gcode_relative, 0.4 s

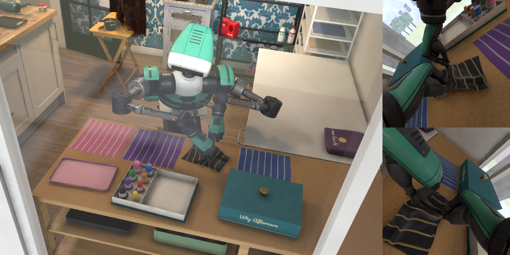R 582 17 858, -7 5 -100, 52 86 1, 0, tips 11 43 125, 20 51 126, 2 47 124, -10 43 56, -22 42 51. L 501 64 864, 5 -2 -100, -96 29 -6, 0, tips 15 -42 125, 27 -48 125, 5 -49 126, -10 -43 56, -22 -42 51. Base. Camera 1880 -330 1993, -79 17 -59, 16 99 7

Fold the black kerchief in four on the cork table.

T1 G91 G1 X-2.4 Y0.0 Z-16.0 A-0.8 B-0.5 C0.7 S0.1
T2 G91 G1 X0.3 Y-1.1 Z-23.3
